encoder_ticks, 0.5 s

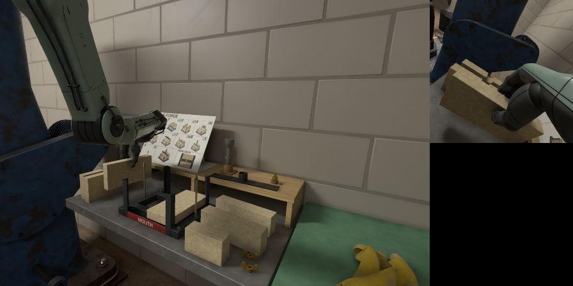R joints -37 16 78 44 -75 -68, 426 452 947, -4 18 -98, -18 97 19, 27, tips 19 34 148, 31 79 150, 8 80 149, -14 50 70. Torso joints 824. Base. Camera 27 -512 1222, 69 70 -17, 72 -70 4
1632,2234,2940,2548,1198,1272,27,19,34,148,31,79,150,8,80,149,-14,50,70,824,0,0,2048

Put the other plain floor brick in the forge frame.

1693,2251,3140,2532,950,1392,12,22,62,139,29,65,145,8,68,145,-14,51,68,824,0,0,2048
